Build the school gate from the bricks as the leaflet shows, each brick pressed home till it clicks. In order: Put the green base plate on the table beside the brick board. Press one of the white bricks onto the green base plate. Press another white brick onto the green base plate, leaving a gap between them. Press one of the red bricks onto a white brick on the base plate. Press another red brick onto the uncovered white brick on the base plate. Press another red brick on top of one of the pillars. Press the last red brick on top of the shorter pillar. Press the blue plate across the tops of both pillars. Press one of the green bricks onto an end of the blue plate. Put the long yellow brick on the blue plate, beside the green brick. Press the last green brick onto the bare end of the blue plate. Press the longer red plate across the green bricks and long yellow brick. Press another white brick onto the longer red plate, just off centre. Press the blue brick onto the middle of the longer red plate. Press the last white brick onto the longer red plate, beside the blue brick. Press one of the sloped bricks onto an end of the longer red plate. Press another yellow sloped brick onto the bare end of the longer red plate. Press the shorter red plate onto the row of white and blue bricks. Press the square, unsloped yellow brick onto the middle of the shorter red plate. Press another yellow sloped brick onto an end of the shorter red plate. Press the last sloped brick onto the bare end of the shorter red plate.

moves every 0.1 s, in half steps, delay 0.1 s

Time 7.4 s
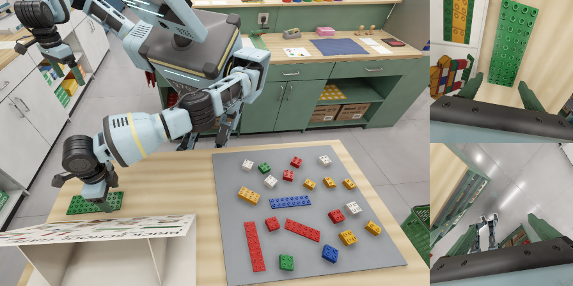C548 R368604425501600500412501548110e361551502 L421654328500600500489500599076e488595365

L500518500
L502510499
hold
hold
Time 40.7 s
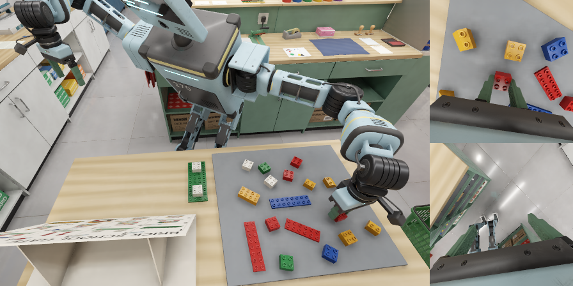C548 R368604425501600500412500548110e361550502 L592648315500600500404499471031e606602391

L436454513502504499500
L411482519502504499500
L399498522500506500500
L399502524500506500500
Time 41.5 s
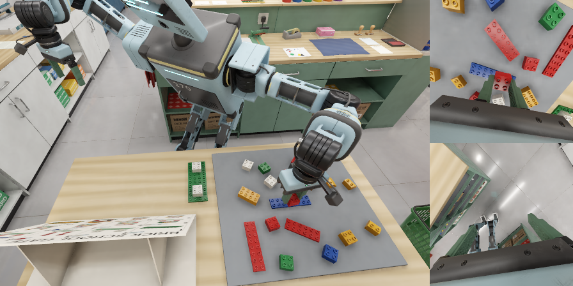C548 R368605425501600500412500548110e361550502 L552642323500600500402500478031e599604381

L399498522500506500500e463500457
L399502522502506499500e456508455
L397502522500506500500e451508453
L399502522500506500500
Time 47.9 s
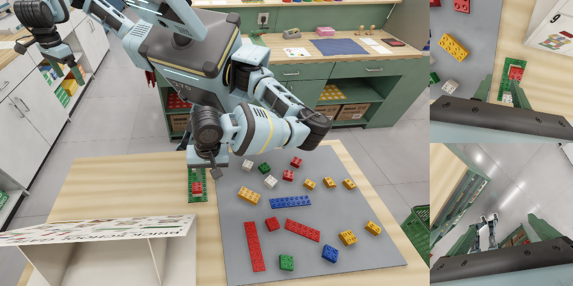C548 R368605425501600500412501548110e361550502 L503639339500600500400500498041e574603360

L609506518500516500500
L609506518500516500500
L609506518502516499500
L609506518502516499500
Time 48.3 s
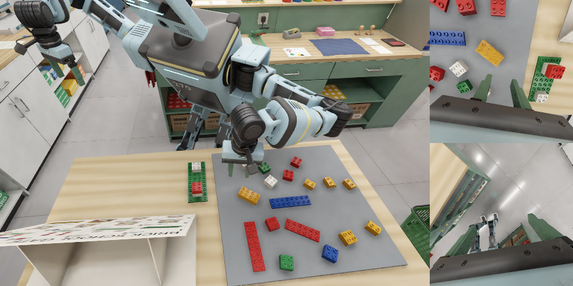C548 R368604425501600500412501548110e361550502 L527640343500600500401500511041e594603376

L609506518500516500500
L609506518500516500500
L606510517500516500500e557496591
L601516515500516500500
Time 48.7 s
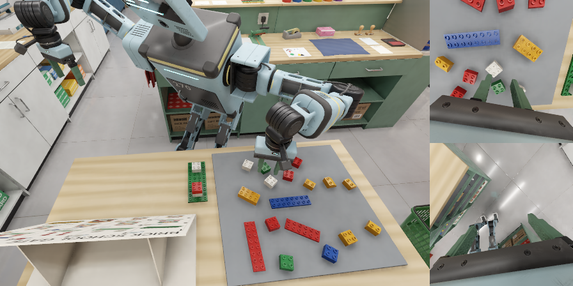C548 R368605425501600500412501548110e361550502 L550642348500600500403500523041e609602396

L590520515500516500500
L565516510499514498500
L541512505499510498500
L518506501
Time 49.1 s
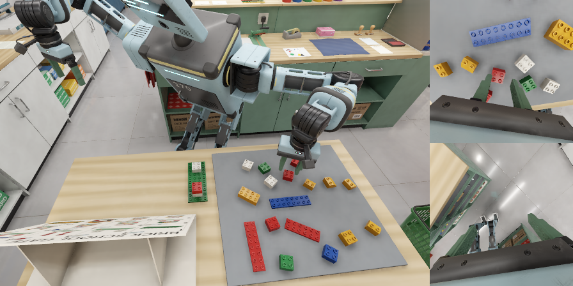C548 R368604425501600500412501548110e361550502 L565645350500600500405500533041e614600409

L504502500
hold
hold
L502508504500502500500
L500518506
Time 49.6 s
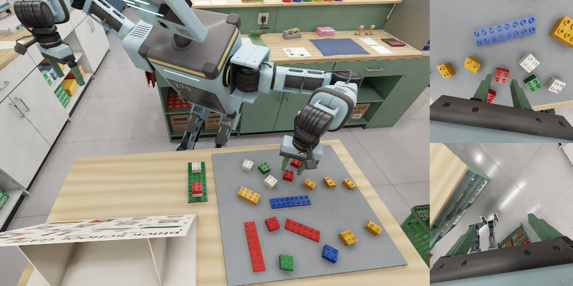C548 R368604425501600500412501548110e361550502 L566646351500600500406500533041e614600410

L500526504
L501528502
L502526499
L500524500
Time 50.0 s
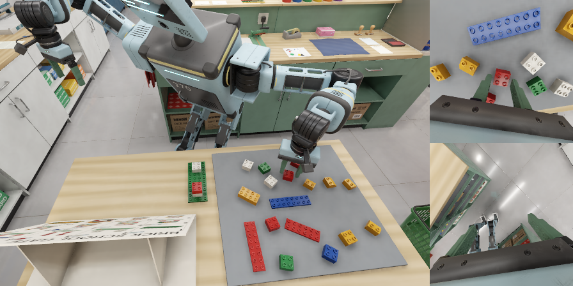C548 R368604425501600500412501548110e361550502 L566652351500600500406500534041e615600411

L500516500
L499508498
L500504500
L500502500
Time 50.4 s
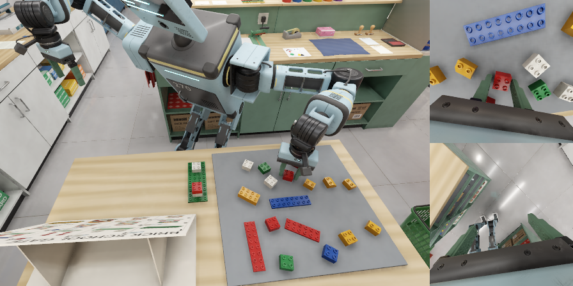C548 R368604425501600500412501548110e361550502 L566654351500600500406500534041e615600411

hold
L500500500500500500460
hold
hold
hold
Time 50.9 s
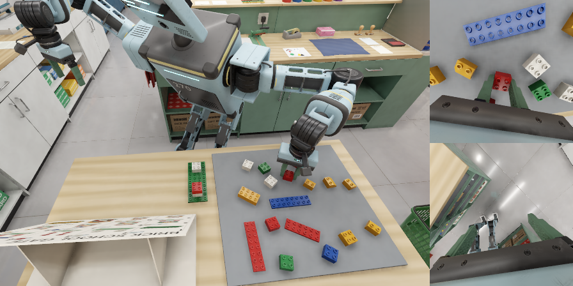C548 R368604425501600500412501548110e361550502 L566654351500600500406500534031e615600411

L500498500
L500486500
L500468500
L494440500500498500500e498510490
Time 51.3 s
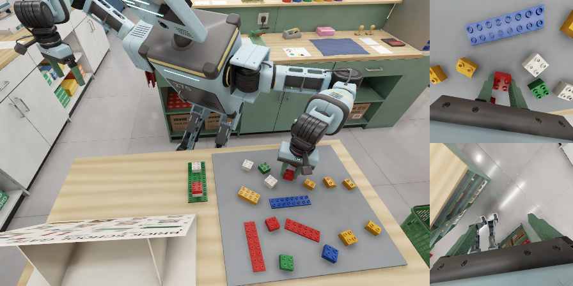C548 R368604425501600500412501548110e361550502 L566651351500600499406500534031e615599411

L482424503502496499500
L451438507502492499500
L420466511502486499500
L401488512500486500500
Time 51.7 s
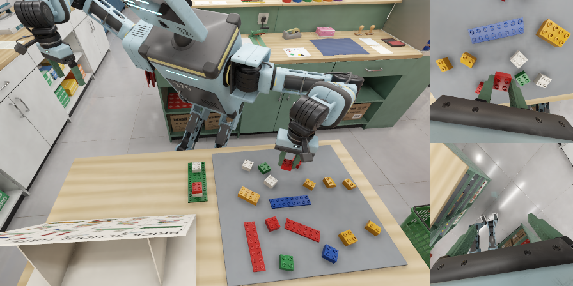C548 R368604425501600500412500548110e361550502 L556638353500600500404500527031e612601402

L398498514500486500500
L398500514500486500500
L398500514500486500500
L397500512501484502500
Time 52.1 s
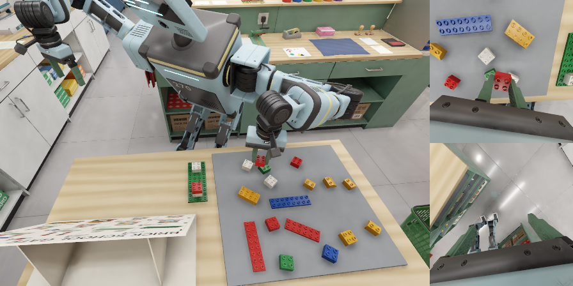C548 R368604425501600500412500548110e361550502 L534638355501600499401501517031e601603384

L398500514501484502500
L399500513500486500500e416504422
L399500513500486500500e415500429
L397502512500484500500
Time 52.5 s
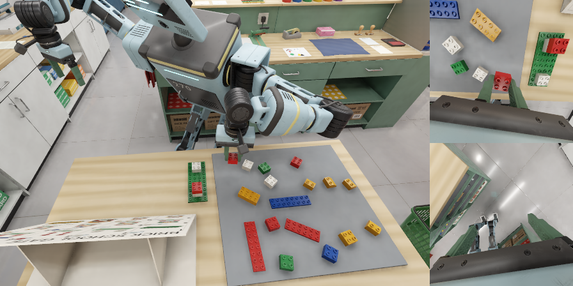C548 R368604425501600500412500548110e361550502 L511638357501600500400501506031e584604367

L399506513500484500500
L406512512500486500500
L418518510501486502500
L438516508501488502500
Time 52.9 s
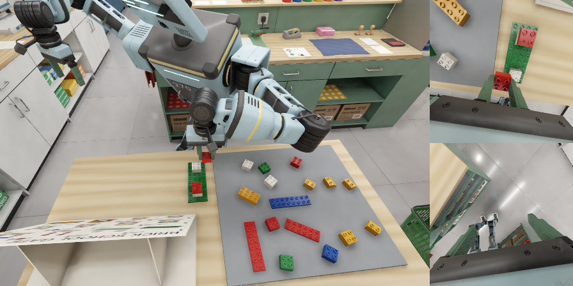C548 R368604425501600500412500548110e361550502 L491640360501600500400501494031e564606356

L461512505500492500500e465492488
L484506502e490488496
L496500500
hold
